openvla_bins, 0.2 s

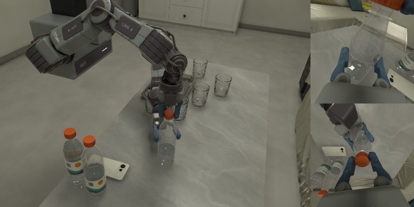R 43 30 787, -3 82 58, 100 6 -3, 30. L 41 111 849, 19 73 -66, -98 10 -18, 60. Base. Camera 701, 3 -82 -58

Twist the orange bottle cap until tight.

128 128 128 126 175 161 0 128 128 128 128 128 128 192 128 128 128
